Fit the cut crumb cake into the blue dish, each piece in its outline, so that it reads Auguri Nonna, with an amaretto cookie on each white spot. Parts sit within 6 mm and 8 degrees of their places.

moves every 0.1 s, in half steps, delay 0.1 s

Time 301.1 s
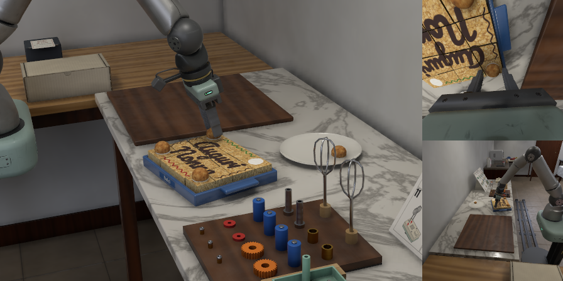C523 R497648611523597509466499594043e424529626

R576466485498514499500
R595482483501516498500
R597492482501518498500
R600500481499520497500e560560513
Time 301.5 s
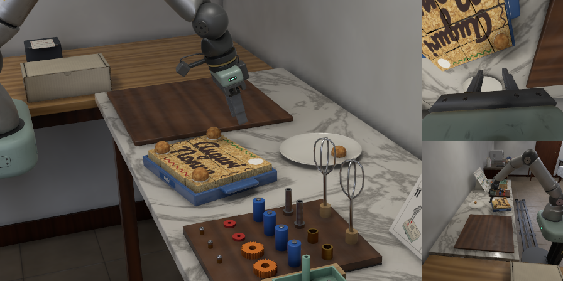C523 R514642608524597506476500597043e428533629

R601504484499520497500e561566512
R601506484500518496500e559570502
R600506481500518496500
R600506481500520496500
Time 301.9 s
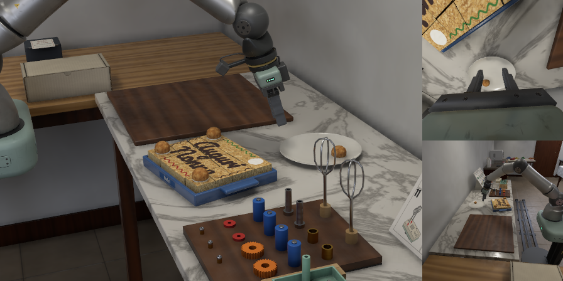C523 R536643604526596502491500600043e442547630

R600510481500520496500
R595516481500518496500
R590524483502516496500
R566534487502510496500
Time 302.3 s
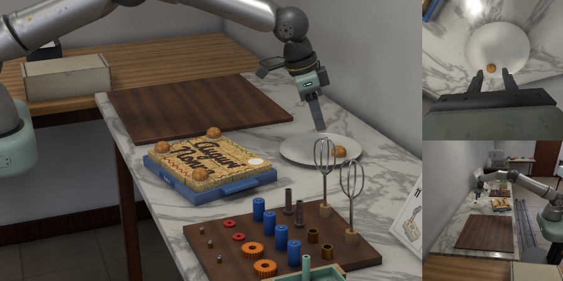C523 R558645601528596498505500600043e454568625

R539538492
R519524498
hold
hold
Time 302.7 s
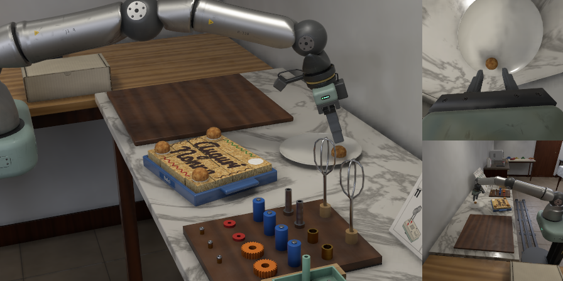C523 R565652599529596498508500600043e460585618

hold
R501514498
R504528497
R503536499
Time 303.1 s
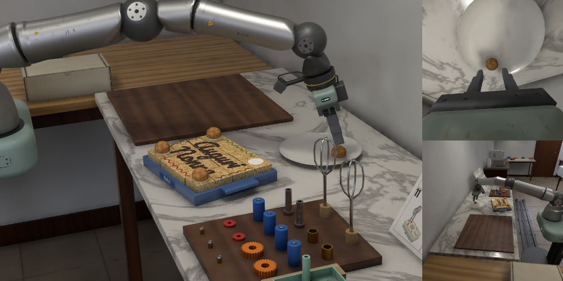C523 R566654599529596498508500600043e460586618

R500534500
R500526500
R501518498
R500510500
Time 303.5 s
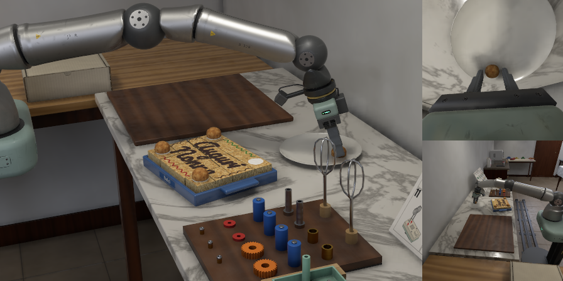C523 R566660599529596498508500600043e461589617

R500504500
hold
R498500499500502500489
hold
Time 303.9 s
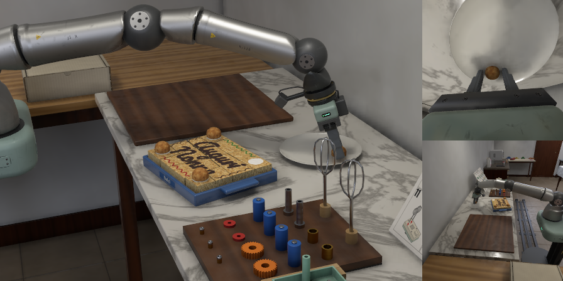C523 R566661599529596498508500600043e461590617

hold
hold
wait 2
R498474499
R492446494500498500500
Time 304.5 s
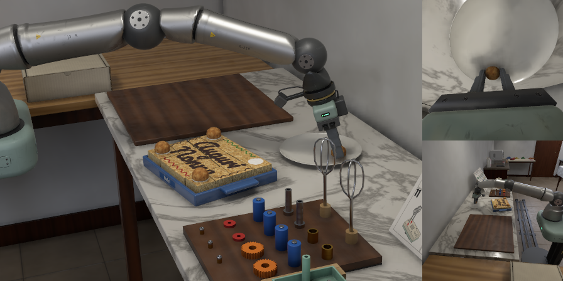C523 R566661599529596498509500600033e461590617

R465438481500490500500
R435446469499484502500e466386524
R414460461500480500500e459384516
R404478454500478500500
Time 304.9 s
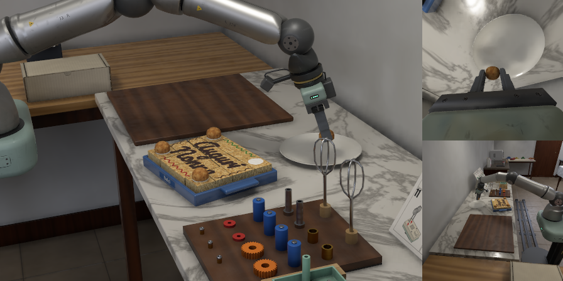C523 R556648594530596500500500600033e457573620

R399490452501478503500
R401494452501478503500
R402498451500478500500
R403500453500478500500
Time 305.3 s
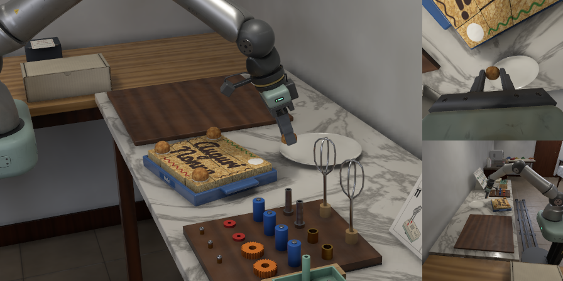C523 R534646583529595505483500599033e446551617

R421506462501486503500
R442512472501494503500
R469510485
hold
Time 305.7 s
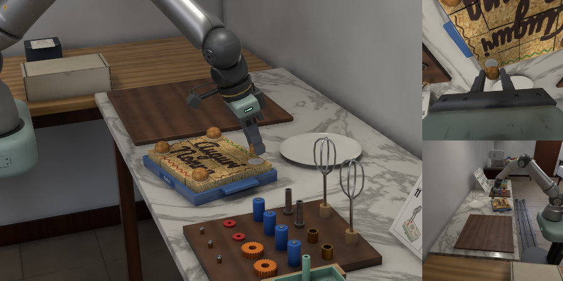C523 R519647576528596508474499597033e438541609

R500502500
hold
hold
R500506500
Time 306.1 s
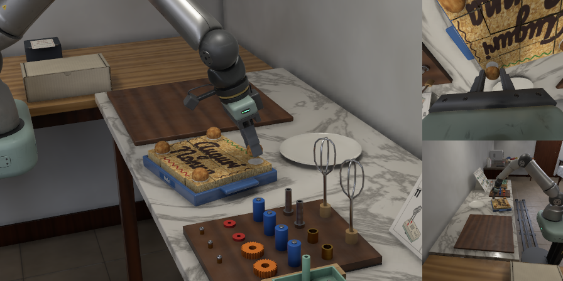C523 R518648575528596508474499597033e437541609

R500512500
R500516500
R500514500
R500512500498500499500
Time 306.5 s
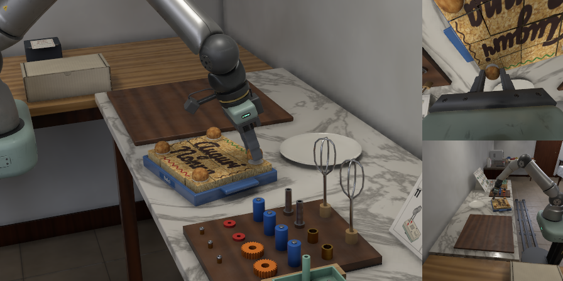C523 R518650575528596508474499597033e438542609

R500508500
R500504500
R501502498
hold
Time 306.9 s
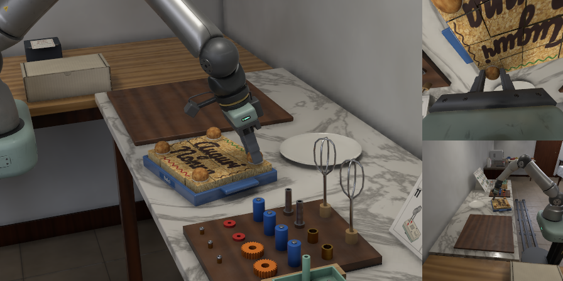C523 R518652575528596508474500597033e439542608

R500502500500500500510
hold
hold
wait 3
R500474500e493490510
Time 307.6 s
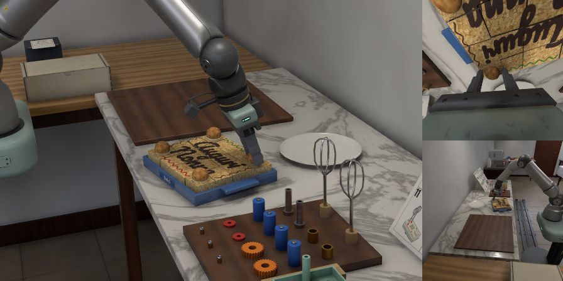C523 R518652575528596508474500597043e439542608

R497446501500498500500e483480516
R493422505497494505500
R484408510494488513500
R468406520490480520500
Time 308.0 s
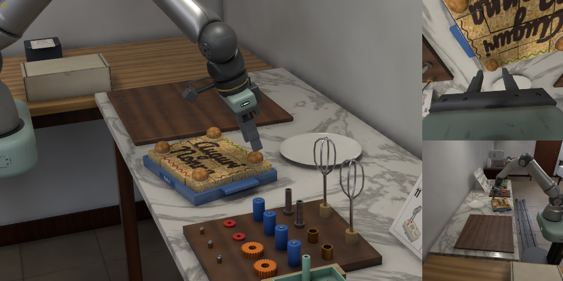C523 R517642576527596507472500596043e435539612

R450414529488476525540
R442426539489474528540
R437436543491476527540
R448452535493484519529
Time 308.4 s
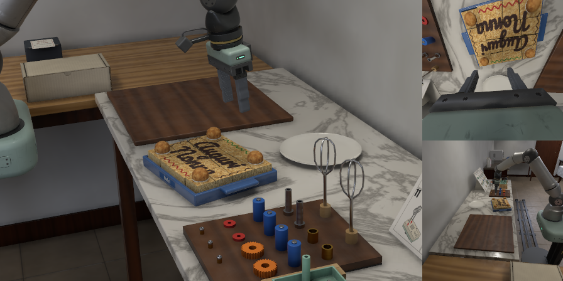C523 R508622582509600503456502590081e427531618

R463468527497492510500
R482486514
R494496504
hold
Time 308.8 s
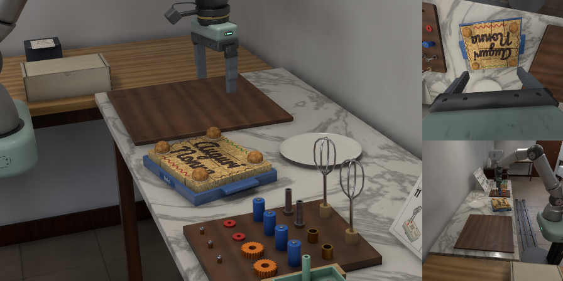C523 R499614588501600500449500586110e421526622

hold
hold
hold
hold
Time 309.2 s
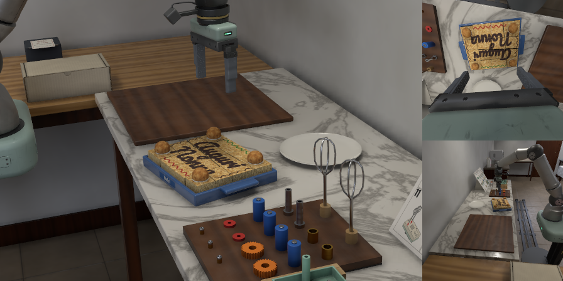C523 R499614588500600500449500586110e421526622

hold
hold
hold
hold
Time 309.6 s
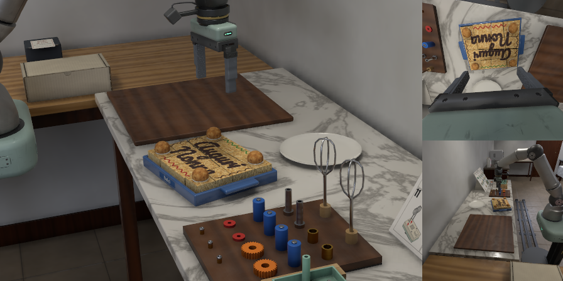C523 R499615588500600500449500586110e421526622

done
